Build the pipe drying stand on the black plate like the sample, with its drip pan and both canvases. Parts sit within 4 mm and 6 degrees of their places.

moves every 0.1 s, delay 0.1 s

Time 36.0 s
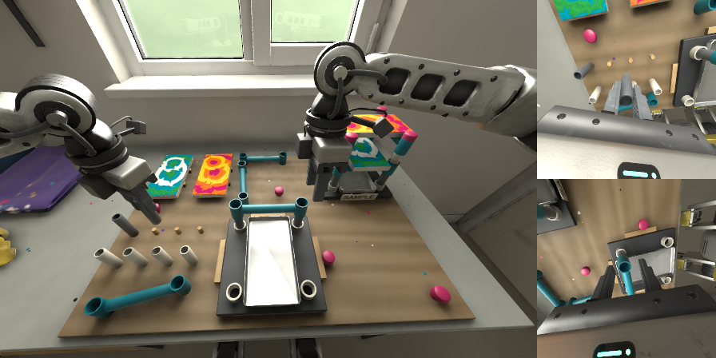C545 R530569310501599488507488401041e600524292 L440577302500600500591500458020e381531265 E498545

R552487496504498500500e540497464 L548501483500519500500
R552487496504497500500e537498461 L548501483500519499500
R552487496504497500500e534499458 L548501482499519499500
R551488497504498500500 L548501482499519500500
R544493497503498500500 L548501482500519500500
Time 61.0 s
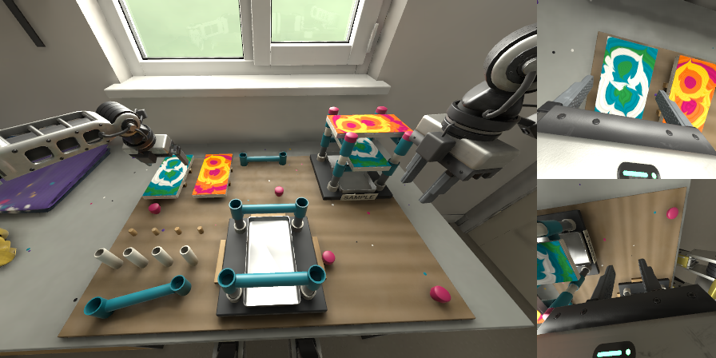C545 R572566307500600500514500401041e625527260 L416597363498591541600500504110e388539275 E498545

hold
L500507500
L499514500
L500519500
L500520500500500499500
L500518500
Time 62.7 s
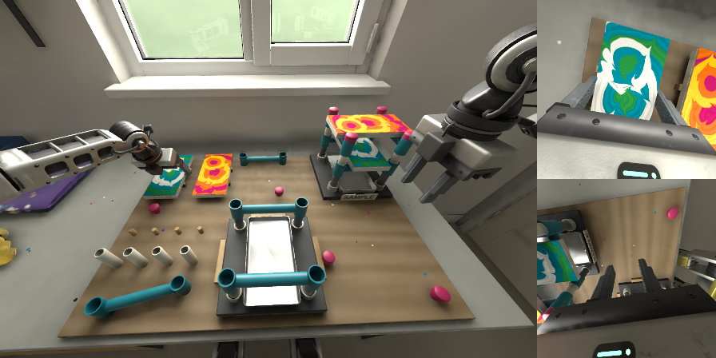C545 R572566307500600500514500401041e625527260 L416608363499591541600500504097e390544276 E498545

hold
hold
L500496499
hold
L500497500
hold
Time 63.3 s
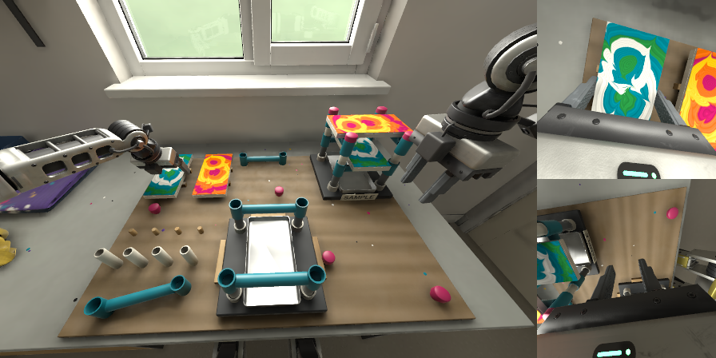C545 R572566307500600500514500401041e625527260 L416607363499591541600500504095e389543275 E498545

L500495500
L501486499
L507476495
L516468487
L526466479
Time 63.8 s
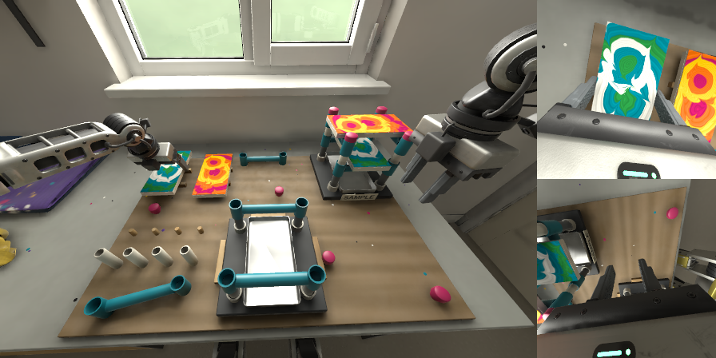C545 R572566307500600500514500401041e625527260 L418600361499591541600500504095e388540274 E498545

L533470473
L537475469
L538476468
L538476469
L539476469
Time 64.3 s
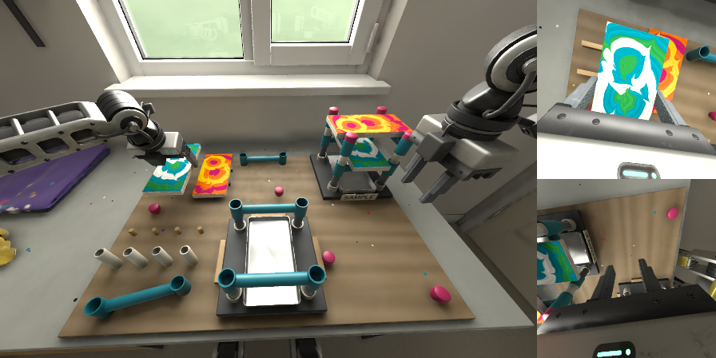C545 R572566307500600500514500401041e625527260 L437584346498591541600500504095e386535273 E498545

L539478468
L540480468
L540482467
L541486466
L542489466e526491523
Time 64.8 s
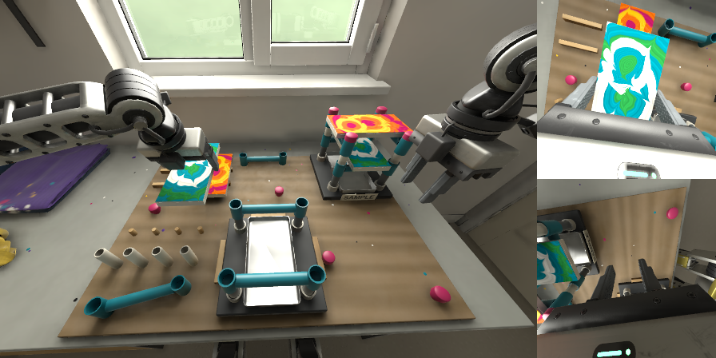C545 R572566307500600500514500401041e625527260 L459573328498591541600500504095e394530281 E498545

L542492466e530489524
L542495466
L542497466
L543497465e547487523
L543497465e550477519
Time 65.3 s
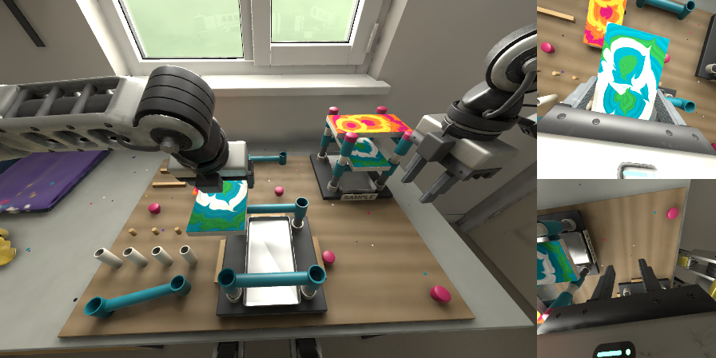C545 R572566307500600500514500401041e625527260 L482569309499591541600500504095e414524295 E498545

L539501468e549473513
L533507472e543482509
L524514480
L513519490
L505517496
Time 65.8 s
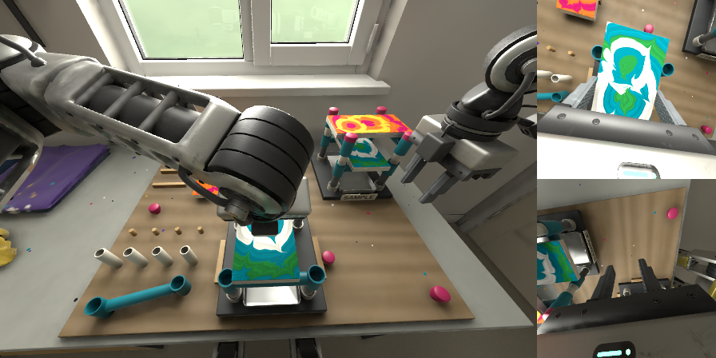C545 R572566307500600500514500401041e625527260 L500573295498591541600500504095e435519300 E498545

hold
L500501500
hold
hold
L500500500
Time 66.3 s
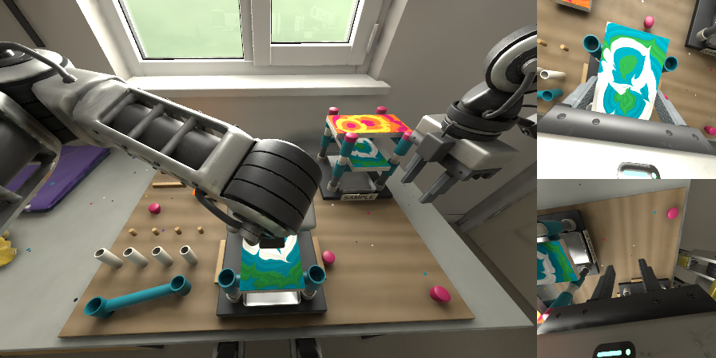C545 R572566307500600500514500401041e625527260 L501576294499591541600500504095e435520301 E498545

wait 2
L501503500500500501500
L501507500
L501509501
L500509500499500500500
L500510500
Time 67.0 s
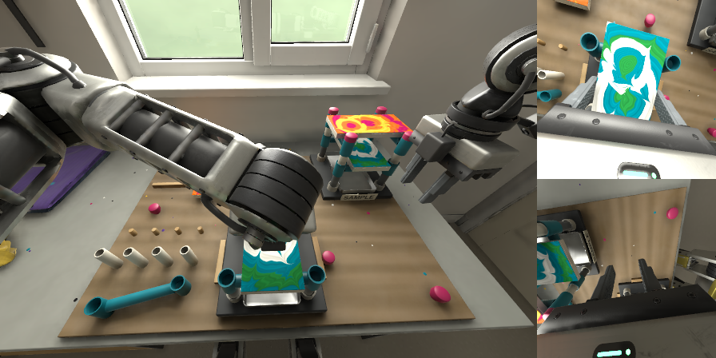C545 R572566307500600500514500401041e625527260 L501580294498591541600500504095e436522301 E498545

L500510500
L500507500
hold
hold
L500500499500500500515
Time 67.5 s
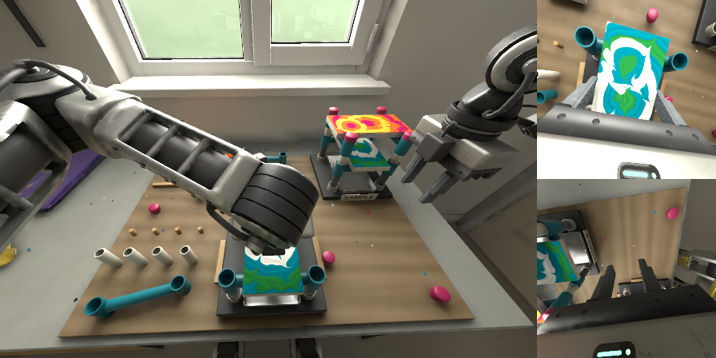C545 R572566307500600500514500401041e625527260 L501583294498592540600500504095e437524301 E498545

hold
L500500500
hold
hold
hold
L500491500
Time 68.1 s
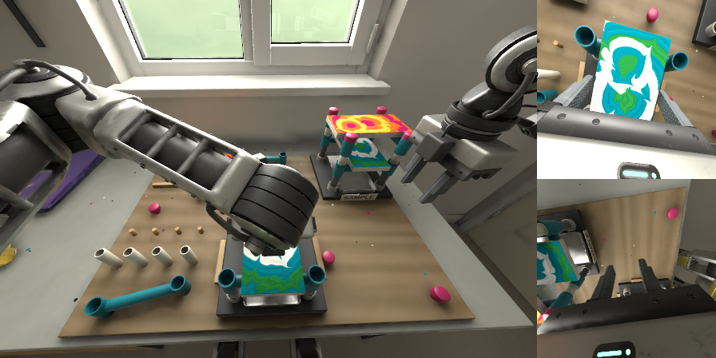C545 R572566307500600500514500401041e625527260 L501583294498592540600500504110e437524301 E498545

L499480500
L496468502
L491462504499502500500
L481471508496509502500
L469485511492517504460
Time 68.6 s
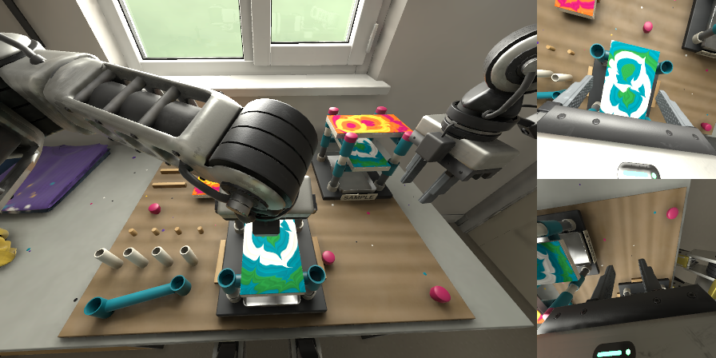C545 R572566307500600500514500401041e625527260 L496568296499593538600501498110e428516299 E498545

L459499512489522504460
L454509510487523504460
L453513502488523505474
L455512494489522505500
L464510489491518504500
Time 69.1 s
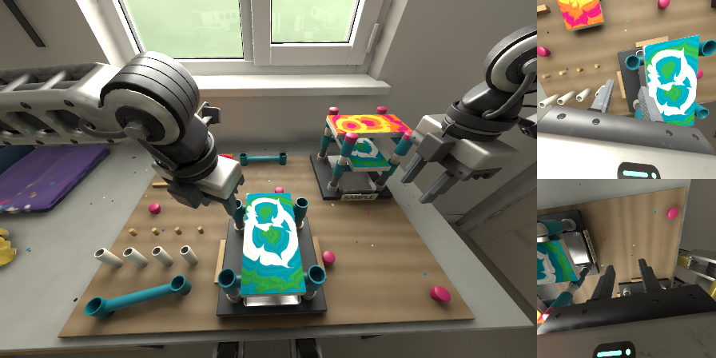C545 R572566307500600500514500401041e625527260 L472571298503599515590504457044e399524285 E498545

L472509487493515503500
L474512485492516503500
L473518483490518504500
L477527486494512503500
L484533491498504501500
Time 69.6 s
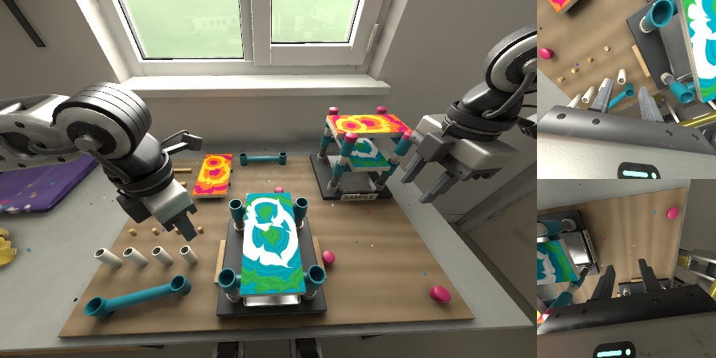C545 R572566307500600500514500401041e625527260 L457580290500600500574500433044e387530274 E498545

L491530495
L497522498
L500512500
hold
hold
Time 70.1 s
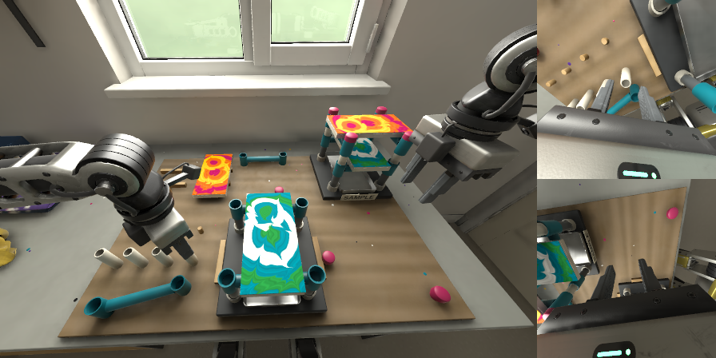C545 R572566307500600500514500401041e625527260 L455591289500600500574500432044e385535271 E498545

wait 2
L500508500
L500517500
L500522500
L500523499e501507500
L499521499
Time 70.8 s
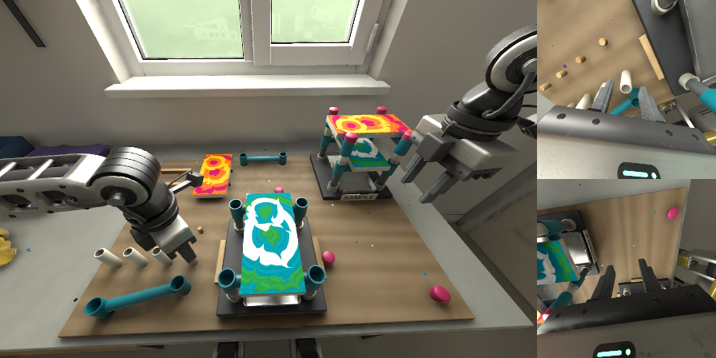C545 R572566307500600500514500401041e625527260 L455598289500600500574500432044e385539271 E498545

L499516500
L500509500500501500500
hold
hold
L500500500500500500460
